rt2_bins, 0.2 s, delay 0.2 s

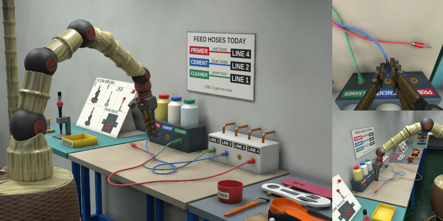R 565 466 82, 21 11 -97, -46 89 0, 14. Base. Camera 128 -1887 617, 20 96 -18, 98 -21 -1

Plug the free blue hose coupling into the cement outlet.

0 128 128 127 128 128 128 255 128 128 128
